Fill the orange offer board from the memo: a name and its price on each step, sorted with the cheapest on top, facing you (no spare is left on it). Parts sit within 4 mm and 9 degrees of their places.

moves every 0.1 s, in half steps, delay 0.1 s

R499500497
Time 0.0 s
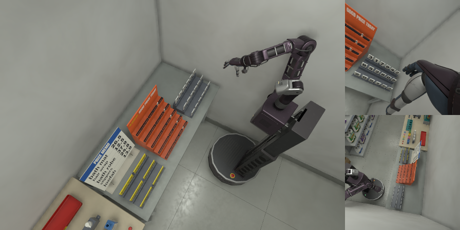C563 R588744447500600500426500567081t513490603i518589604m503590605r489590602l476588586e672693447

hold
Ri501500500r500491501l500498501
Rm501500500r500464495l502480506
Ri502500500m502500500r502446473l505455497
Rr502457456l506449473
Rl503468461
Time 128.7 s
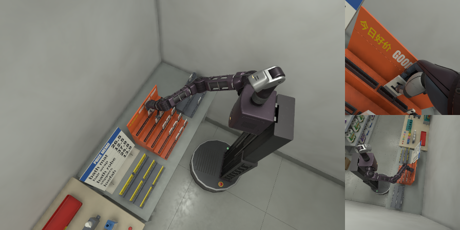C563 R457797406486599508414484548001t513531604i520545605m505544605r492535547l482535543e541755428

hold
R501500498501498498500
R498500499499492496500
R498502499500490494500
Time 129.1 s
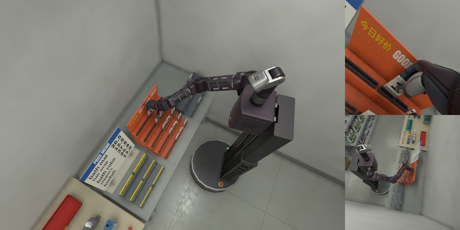C563 R457797406487599508413485547001t513531604i520545605m505544605r492535547l482535543e541754428

R500506500
R501510496
R501510496
R503510497
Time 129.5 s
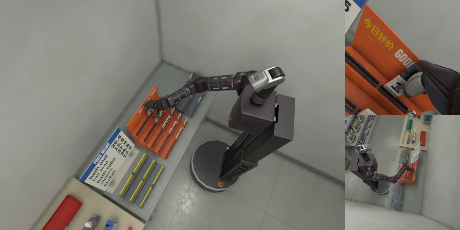C563 R456799406489599507411487543001t513531604i520545605m505544605r492535547l482535543e541755428

R503512499
R503512499
R501510498
R501510496
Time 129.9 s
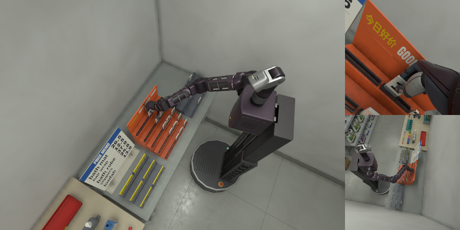C563 R457801406489599507411487544001t513531604i520545605m505544605r492535547l482535543e541755427

R501510496
R503510499
R503506499
hold
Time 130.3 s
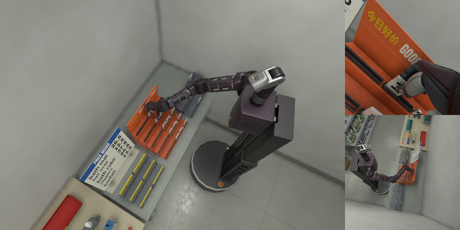C563 R457803406489599507411487544001t513531604i520545605m505544605r492535547l482535543e541756427

R501500496
hold
hold
hold
R501498498t499506498i500498499m500497498r500501500
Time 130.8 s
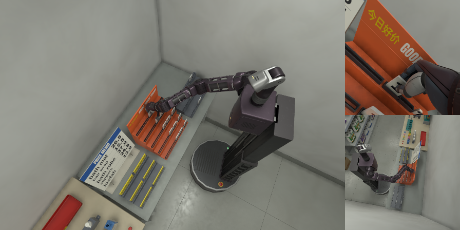C563 R457804406489599507411487544001t513531604i520545605m505544605r492535547l482535543e542756426

R501496498t500503499i500499499m500499499
Rt500499500i500501500m500501500r500499500
R503492497t500497500i500503500m500503500r500499500
R505476497t500495500i500505500m500504500
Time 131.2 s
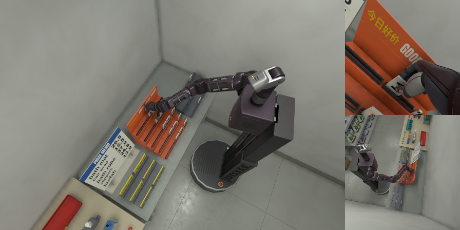C563 R456803406489599507411487544004t512530604i520546605m505545605r492535547l482535543e541756426

R509458499t500489500i500512500m500513500r500500502l500500501
R525456513t500492500r500499503l501498503
R545468530l500498504e525498557
R566492549r500499505l500499502e547508575
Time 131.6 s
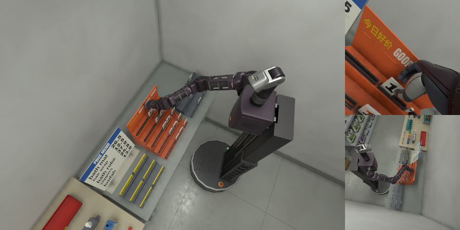C563 R461796408489599507411487544025t512520604i520558605m505558605r492534550l482533546e544755434

R581516561l500500502e565516578
R587528567500502500500e577520578
R587530567r500500502e581516573
R587530567500502500500l500500501e585510568
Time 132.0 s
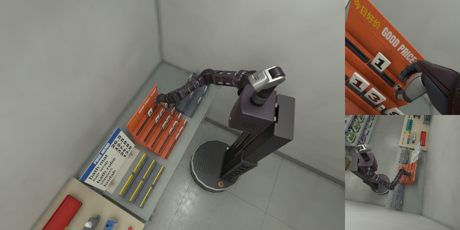C563 R476799420488599507411486544026t512520604i520558605m505559605r492534554l482533548e555758446

R587530567l500500501e589502563
R586530564500502500500l500500502e589496557
R587532567e589488555
R585530566500502500500
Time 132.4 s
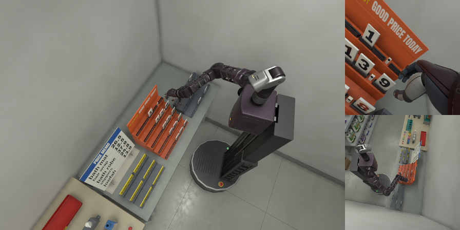C563 R494806435488599507412486545026t512520604i520558605m505559605r492533555l482533549e573759459

R585530566500502500500
R587530567
R587530567500502500500
R586532564
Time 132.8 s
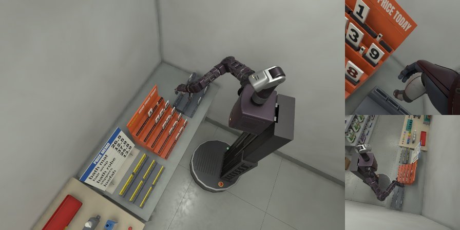C563 R512812449488599507412486546026t512520604i520558605m505559605r492533555l482533550e591754469

R584534564500504500500
R584540566
R578546562
R562562548e531488502
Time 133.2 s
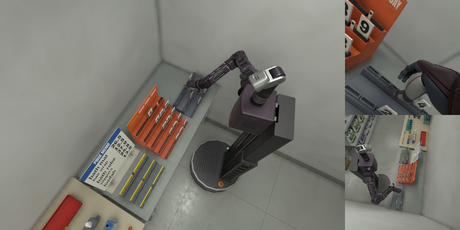C563 R529820463488599507413486548026t512520604i520558605m505559605r492533555l482533550e607747473

R542576533500500500500
R519570513
R506554502
R499528497
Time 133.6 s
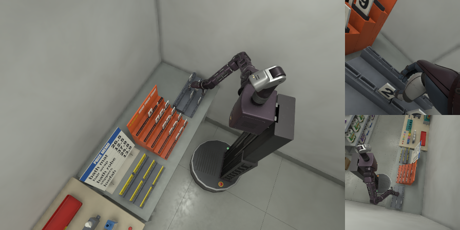C563 R537834469488599507413486548026t512520604i520558605m505559605r492533555l482533550e611749472

hold
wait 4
R498498499
hold
hold
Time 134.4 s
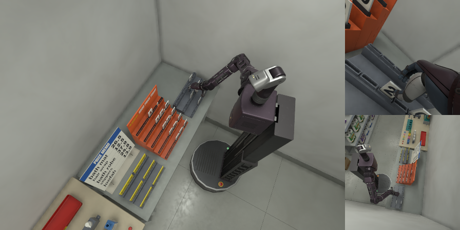C563 R536836469488599507413486548026t512520604i520558605m505559605r492533555l482533550e610751471

hold
R499514497t500504500i500495500m500495500
R499532497
R501542498i500495500m500495500
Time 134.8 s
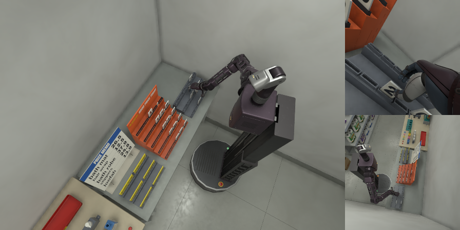C563 R536838469488599507413486548022t512522604i520556605m505556605r492533555l482533550e610752471

R501540498t500503500i500495500m500495500
R499526497t500503500i500495500m500495500
Rt500503500i500495500m500495500
Rt500503500i500495500m500495500
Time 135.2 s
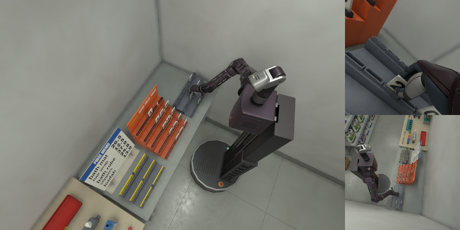C563 R536845469488599507413486548012t513525604i520550605m505550605r492533555l482533550e609757467

Rt500504500i500495500m500495500
Rt500504500i500494500m500495500
Rt500504501m500495500
Rt500501500m500498499
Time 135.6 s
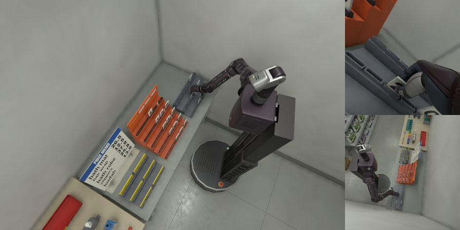C563 R536844469488599507413486548003t513529604i520544606m505545606r492533555l482533550e609758467

Rt500505498i499497498m500498498
Rt501510496i498495498m500497497r500500498l501500498
R500498500i499496498
R501480498i499495498m499496498r500500497
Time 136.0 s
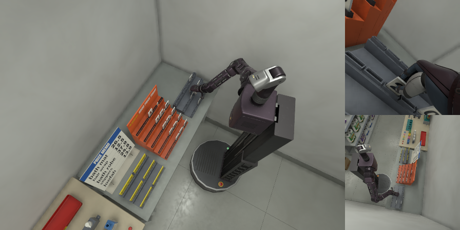C563 R536844469488599507413486548001t513530604i520543606m506544605r492533554l482533549e609758467

R499454497l501500498
R497424497r500500498
R492406493e507436536
R472404476m500496499r500500498l500500498
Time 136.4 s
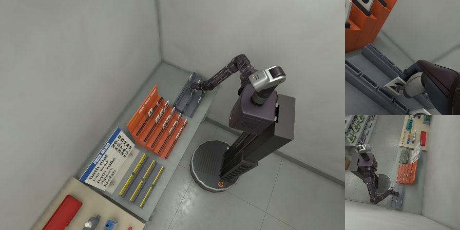C563 R536834469488599507413486548001t513530604i521543605m505544605r492533551l483533547e610752471

R453414459
R436426445r499500498l500500498
R426436437
R423444434499500502500
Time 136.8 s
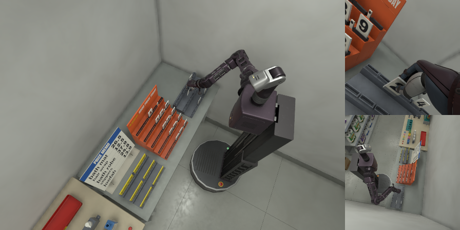C563 R526817460488599507413486548001t512530604i521543605m505544606r492533549l483533545e607746474

R421448434r500501499l500501499
R421448434e425526479
R421450434e418522475
R421450434
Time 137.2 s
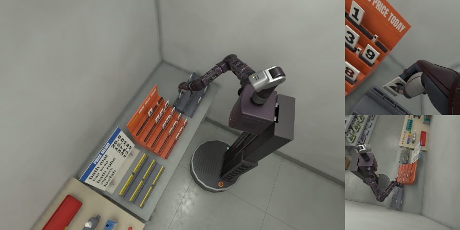C563 R508805445487599507414485548001t512530604i521543605m505544606r492534548l482534544e589753469

R421450434r500501499l500501499
R423450434
R425454435e402474472
R423454434e384428481
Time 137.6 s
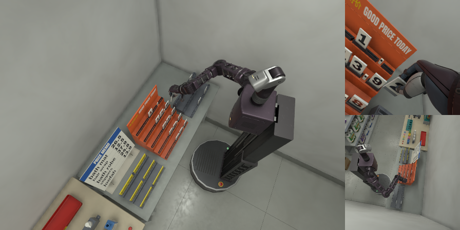C563 R492795432487599507413486548001t512530604i521543605m505544606r492535547l482535543e570754462

R422454438501500503500e389412478
R419458439r500501499e400430458
R415468438e407440444
R421500459e427462442
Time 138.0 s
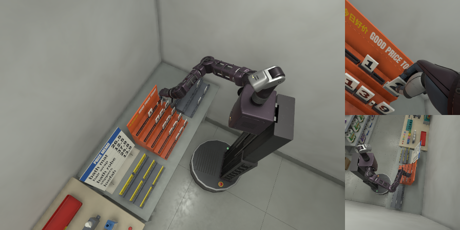C563 R475787420487599507414485548001t512530604i521543605m505544606r492536547l482535543e549739454

R432534484e454494449
R456548500e477516463
R480546504
R495528503
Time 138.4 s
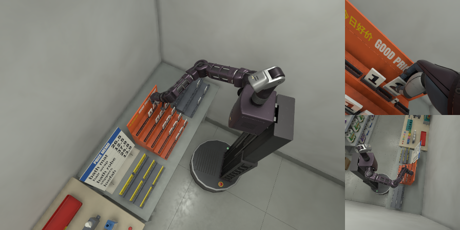C563 R464794418487599507414485548001t512530604i521543605m505544606r492536547l482535543e542738447

hold
hold
hold
hold
hold
